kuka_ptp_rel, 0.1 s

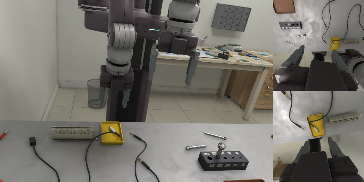R joints -22 61 6 92 3 34 7, 414 -38 942, -21 -5 -98, 21 -98 1, 64. L joints -10 31 22 93 0 34 10, 466 117 1068, 0 0 -100, 0 -100 0, 94. Torso joints 869. Camera 1033 20 1264, -92 2 -40, -4 99 13

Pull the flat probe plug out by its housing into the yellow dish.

END
